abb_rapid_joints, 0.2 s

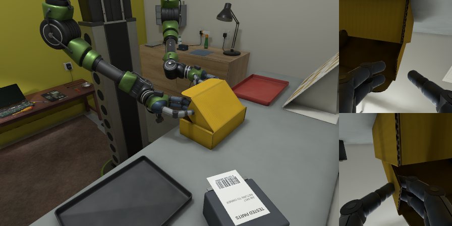R joints -33 -20 78 -110 -57 33, 464 -108 108, 93 36 -7, -36 93 -2, 0, tips 0 -8 144, 12 6 146, -12 6 146. L joints -47 -25 84 -97 -70 31, 413 111 113, 95 -30 -7, 30 95 -3, 35, tips 0 28 145, 12 -24 146, -12 -24 147. Torso joints 772. Base. Camera 794 -556 435, -59 62 -52, 74 68 -3
T_ROB_R: MoveAbsJ [-33.2,-19.9,78.5,-109.9,-57.3,33.0], vmax, fine, tool0;
T_ROB_R: g_MoveTo 0.0;
T_ROB_R: Set_thumb [0.0,-8.4,143.8];
T_ROB_R: Set_index [11.5,5.8,145.7];
T_ROB_R: Set_middle [-11.5,6.1,145.5];
T_ROB_L: MoveAbsJ [-47.4,-25.0,83.6,-97.0,-70.5,30.6], vmax, fine, tool0;
T_ROB_L: g_MoveTo 34.6;
T_ROB_L: Set_thumb [0.0,27.9,145.3];
T_ROB_L: Set_index [11.5,-24.0,146.3];
T_ROB_L: Set_middle [-11.5,-23.6,146.5];
Set_torso [772.3];
Set_base [0.0,0.0,0.0];

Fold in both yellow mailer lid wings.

T_ROB_R: MoveAbsJ [-33.1,-19.8,78.4,-109.7,-57.0,32.5], vmax, fine, tool0;
T_ROB_R: Set_thumb [0.0,10.6,133.8];
T_ROB_R: Set_index [11.5,-19.2,128.7];
T_ROB_R: Set_middle [-11.5,-4.9,140.5];
T_ROB_L: MoveAbsJ [-56.6,-25.9,95.0,-74.2,-87.2,30.7], vmax, fine, tool0;
T_ROB_L: g_MoveTo 39.9;
T_ROB_L: Set_thumb [0.0,29.1,144.8];
T_ROB_L: Set_index [11.5,-27.8,146.2];
T_ROB_L: Set_middle [-11.5,-27.3,146.4];
